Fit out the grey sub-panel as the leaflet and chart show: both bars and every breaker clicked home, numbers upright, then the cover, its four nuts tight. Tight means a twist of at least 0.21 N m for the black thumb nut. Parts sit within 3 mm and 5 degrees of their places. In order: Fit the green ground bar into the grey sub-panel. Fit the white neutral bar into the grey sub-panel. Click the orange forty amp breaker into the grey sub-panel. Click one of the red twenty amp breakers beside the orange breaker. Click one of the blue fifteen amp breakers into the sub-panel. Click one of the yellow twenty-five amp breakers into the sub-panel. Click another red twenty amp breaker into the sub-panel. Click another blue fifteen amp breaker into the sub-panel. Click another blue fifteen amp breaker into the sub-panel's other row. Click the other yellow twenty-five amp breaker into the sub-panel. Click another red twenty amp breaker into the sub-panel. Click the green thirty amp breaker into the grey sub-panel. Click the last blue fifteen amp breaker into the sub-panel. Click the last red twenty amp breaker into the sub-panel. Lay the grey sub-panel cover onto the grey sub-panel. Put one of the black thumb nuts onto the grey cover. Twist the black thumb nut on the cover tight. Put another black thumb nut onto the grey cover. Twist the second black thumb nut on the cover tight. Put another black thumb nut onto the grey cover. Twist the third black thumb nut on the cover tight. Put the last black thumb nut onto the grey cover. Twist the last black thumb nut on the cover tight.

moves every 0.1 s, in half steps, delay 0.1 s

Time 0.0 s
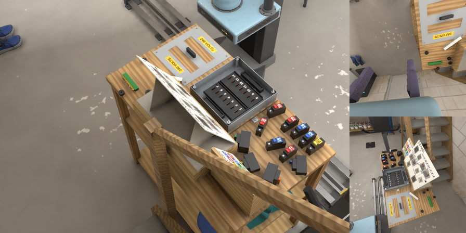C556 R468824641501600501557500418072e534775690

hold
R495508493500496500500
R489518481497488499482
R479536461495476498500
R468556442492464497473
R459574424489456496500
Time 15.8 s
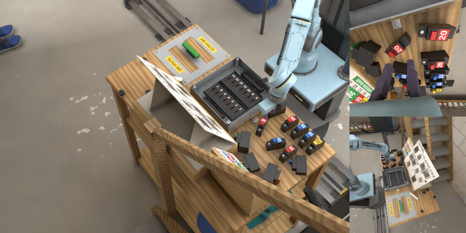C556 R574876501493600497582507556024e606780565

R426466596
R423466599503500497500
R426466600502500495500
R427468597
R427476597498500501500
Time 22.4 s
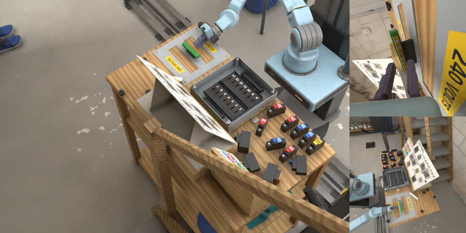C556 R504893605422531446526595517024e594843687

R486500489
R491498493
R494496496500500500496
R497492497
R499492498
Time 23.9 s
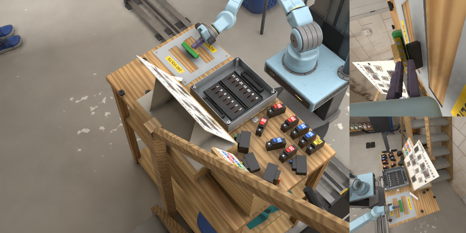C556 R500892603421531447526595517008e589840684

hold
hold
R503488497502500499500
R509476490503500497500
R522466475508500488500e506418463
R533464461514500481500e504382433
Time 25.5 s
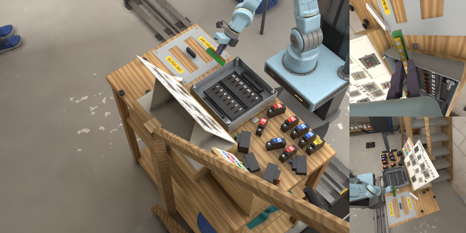C556 R529875577450580467566560545008e608777619

R571498443522498466500
R578500440525500463500e552496364
R585502435526500460500e547508382
R583500440524498461500e541514399
R576498445523498464500
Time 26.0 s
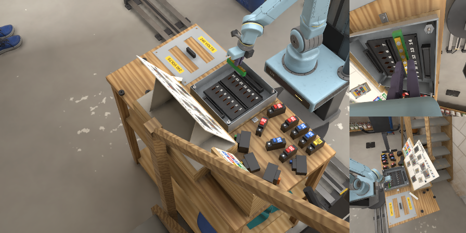C556 R550875561480597487580524555008e622774580

R555498461517498473500
R530502478509500485500
R510502493
hold
hold
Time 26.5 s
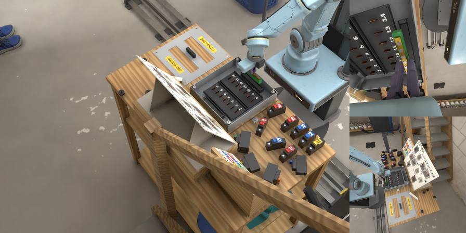C556 R563876552500600500582500557008e628777567

hold
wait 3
R498498501
hold
hold
hold
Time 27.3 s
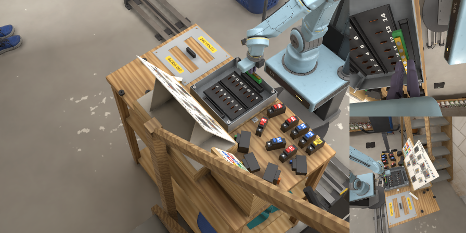C556 R562875552500600500582500557008e627777567

R502504499
R502508499
R503516501502500499500
R506522504
R506528504
R505530502
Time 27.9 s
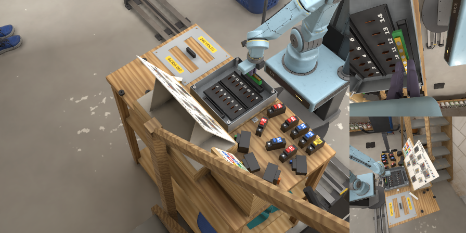C556 R563879552500600501582500557008e626777565

R504530500
R503528501500498500500
R501524502
R500522500
R500516500
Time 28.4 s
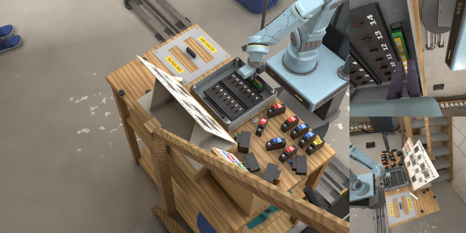C556 R564886553500600501582499558008e623779560

R500518500
hold
R502512499
R502506499
R502502499
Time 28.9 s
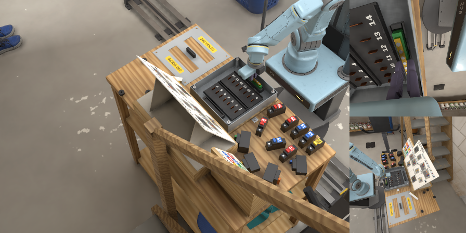C556 R564887553500600500582500558008e622779559

R502496499
R500494500
hold
hold
R502494499500500500514
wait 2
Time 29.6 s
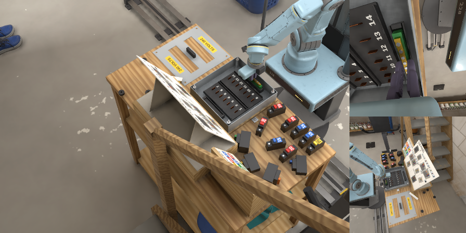C556 R564887553500600501582500558008e623779560

hold
hold
hold
hold
hold
R500494500
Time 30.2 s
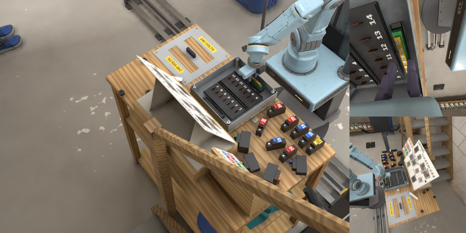C556 R564886553500600501582500558022e623779560

R500486500
R500470500
R500450500
R501444502
R500452500e520492531
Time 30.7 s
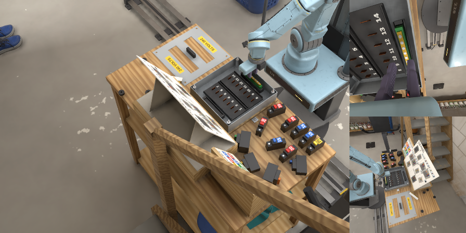C556 R564878553500600500582500558022e626777566

R499470498
R500488500
hold
R500500500
hold
B500496500
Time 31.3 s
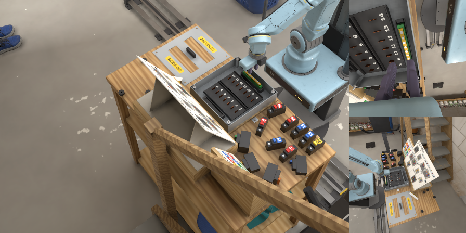C556 R564873553500600501582499558022e629776571

B500486500
B501472500
B501459500
B500450500
B500445501
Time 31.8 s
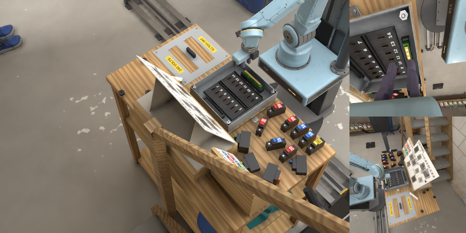C556 R556873564500600501582499558022e623776580

B500444501
B500448500
B500456500
B501467500
B501482500
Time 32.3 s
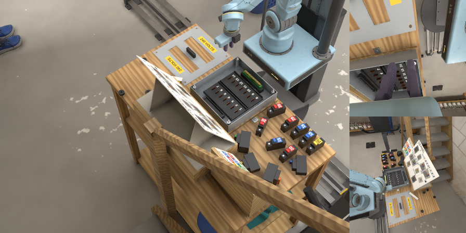C556 R540873587500600500582499558022e606776603

hold
hold
hold
hold
hold
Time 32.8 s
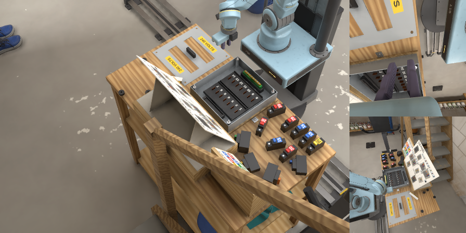C556 R539873589500600501582499558022e604776607

hold
R487504495499514498500
R474508490499528498517
R461512484499540498500e482528414
R453514483498548496500e476540395
R447516479498554496500e463544405
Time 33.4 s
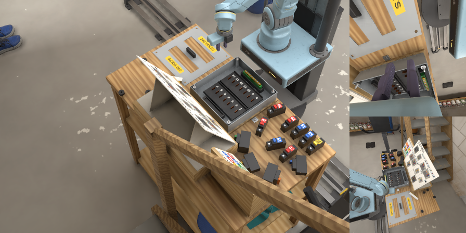C556 R534874587502600500591499541031e601779597

R435518476498568494500e446552406
R419522470497584493500e429570396
R405528463500596491500e416586397
R403528463502602488500e409594411
R403530462502604488500
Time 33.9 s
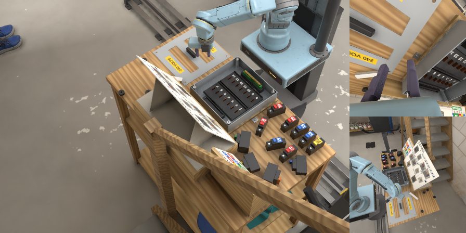C556 R513880579507600496595492471039e584796569

R401530462503602488500
R401528462505602487500
R398528461506604484500
R404528461508600483500
R413526466509592485500
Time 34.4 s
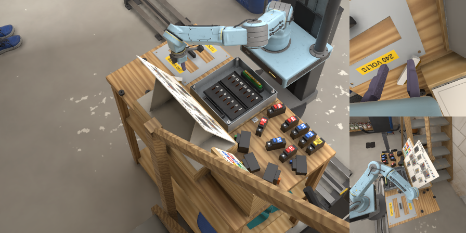C556 R486887569514599490527487405039e557824555

R434518474506570489500
R453512483503546492500
R476506489503526497500
R491500495
hold
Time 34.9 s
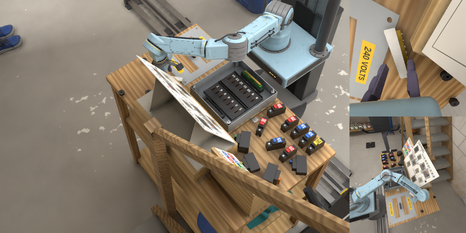C556 R470892563518598487468493405039e541841556

hold
hold
hold
hold
R502500499
hold
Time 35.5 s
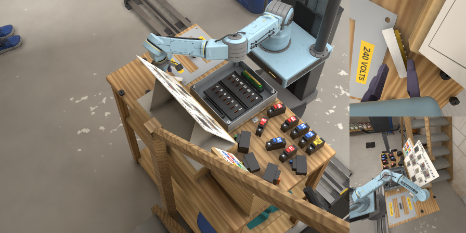C556 R470892562517598487468493405039e541841556

R501498497
hold
R500500500
R500502500
R499508503
R499516503499498498500
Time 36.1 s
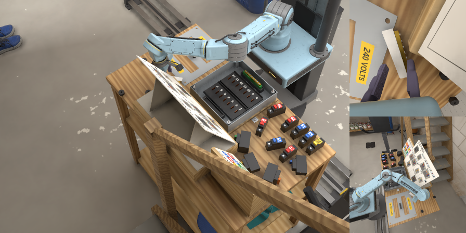C556 R470892562517598487468493405039e542840556

R497526503499496498500
R498532505
R501530506500498500500
R501522506
R500514504
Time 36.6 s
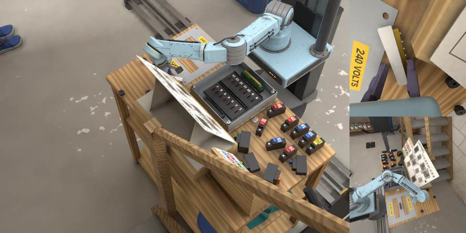C556 R469899563518597487470493405039e540844555

R500514504500500500462
hold
hold
hold
hold
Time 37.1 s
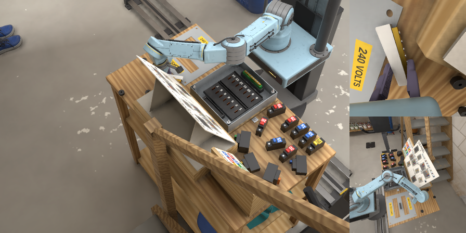C556 R470899565518598489470495405028e540844555

hold
R502502495496494502500
R506490499495488504500
R513472510495472509500
R524458525498452510500
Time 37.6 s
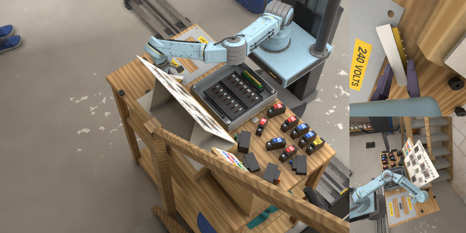C556 R470898565518598488475493404027e541843555

R535456535499430513500
R542458543499414518500
R547458547501406517500
R548462549504404514500
R547470549507400512500
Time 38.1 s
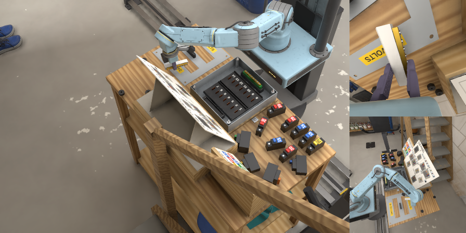C556 R480887574509599495542492410027e553823557

R548480549509400511500
R548494549510402509500
R548504551511402506500
R548512549515404504500
R546514545516406502500
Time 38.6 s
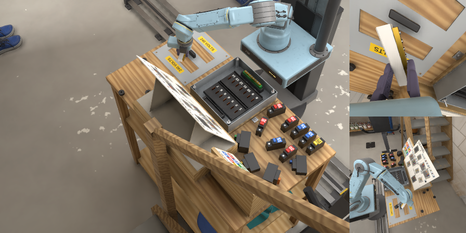C556 R493884588498600507598503482027e568803567

R542514541515414500500
R536516537514428498500
R524514525511450500500
R515510513506472499500
R507504506504488498500
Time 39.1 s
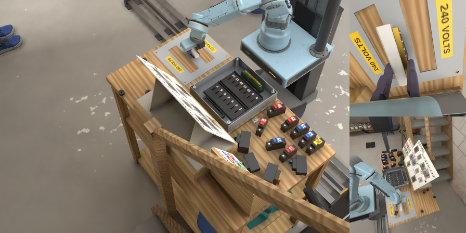C556 R503888598489598516585501552027e575792578

hold
R500500500500500500500
hold
hold
R500502500499500503500
R501504502
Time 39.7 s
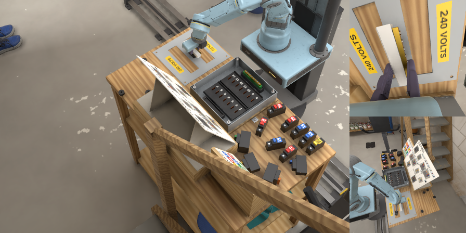C556 R504889599489598516582500557027e575791579

R503506501499502503500
R501508502500502504500
R501512502
R502512499501500502500
R502510499
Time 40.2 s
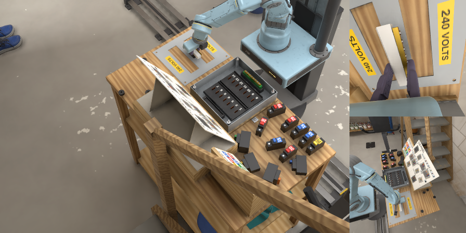C556 R505892600486598516583503556027e575791579

R502506499
hold
hold
hold
R498500501500500500510
hold
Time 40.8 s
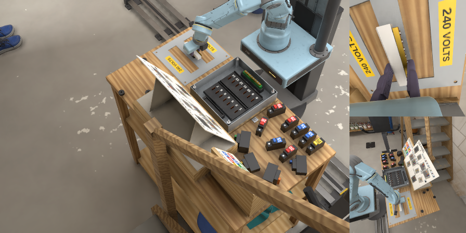C556 R505893600486598516583503556027e575792578

R500500500
hold
R500496500
R503490501
R503474501
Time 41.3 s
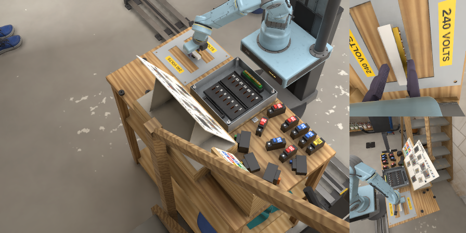C556 R505892600486598516583503556037e575792578

R503452501
R500444500
R497450499
R497466499
R498484501
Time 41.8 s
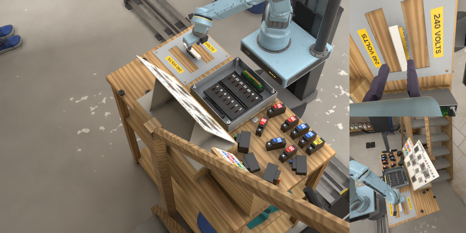C556 R505880600486598516583503556037e581788582

hold
hold
hold
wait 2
R502502499
hold
